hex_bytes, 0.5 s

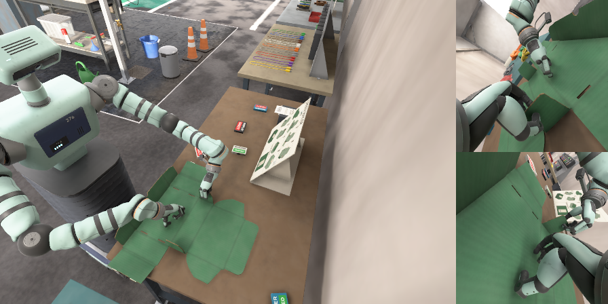R -178 894 459, 19 96 -19, 73 -1 68, 26, tips 16 13 90, 13 66 91, 5 37 62. L -58 844 545, 4 98 -21, 37 18 91, 0, tips 14 -25 92, 17 -37 89, 5 -38 58. Base. Camera 1695, 3 72 69, 100 -4 0

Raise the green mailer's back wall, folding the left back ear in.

802802817800800800AF18008008008008008008008008009977EA7386C5772718FFF7FA84E8367F77D18338017F07D3800800800
